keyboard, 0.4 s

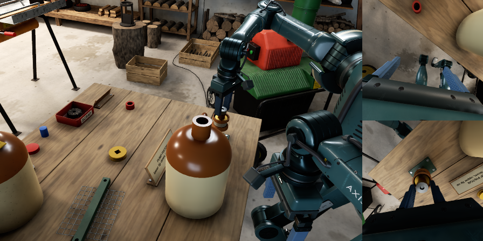R 160 517 791, -1 100 1, -67 0 -74, 37. L 210 465 338, 0 100 0, -7 0 100, 110. Base. Camera 665, 3 58 81, 100 -4 0

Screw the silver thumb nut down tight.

R> q45 l1
